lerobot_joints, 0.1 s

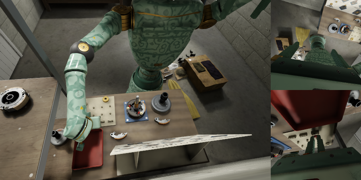R joints 102 39 -118 46 -111 124 -41, 523 -429 894, -46 1 -89, 0 -100 -1, 10. L joints 161 28 -103 86 -92 140 -173, 374 139 1322, 3 -1 -100, 0 -100 1, 110. Torso joints 280. Base. Camera 781 -286 1527, -55 12 -83, 14 99 6
{"right_j1.pos": 102.2, "right_j2.pos": 39.1, "right_j3.pos": -118.3, "right_j4.pos": 45.9, "right_j5.pos": -110.8, "right_j6.pos": 124.1, "right_j7.pos": -40.7, "right_grip.pos": 9, "left_j1.pos": 160.8, "left_j2.pos": 27.9, "left_j3.pos": -103.0, "left_j4.pos": 85.8, "left_j5.pos": -92.3, "left_j6.pos": 140.3, "left_j7.pos": -172.9, "left_grip.pos": 100, "t1.pos": 280.5, "forward.pos": 0.0, "left.pos": 0.0, "turn_left.pos": 0.0}

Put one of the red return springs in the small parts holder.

{"right_j1.pos": 101.9, "right_j2.pos": 39.1, "right_j3.pos": -118.1, "right_j4.pos": 46.0, "right_j5.pos": -110.7, "right_j6.pos": 123.7, "right_j7.pos": -40.3, "right_grip.pos": 0, "left_j1.pos": 160.8, "left_j2.pos": 27.8, "left_j3.pos": -103.0, "left_j4.pos": 85.8, "left_j5.pos": -92.4, "left_j6.pos": 140.3, "left_j7.pos": -172.9, "left_grip.pos": 100, "t1.pos": 280.4, "forward.pos": 0.0, "left.pos": 0.0, "turn_left.pos": 0.0}
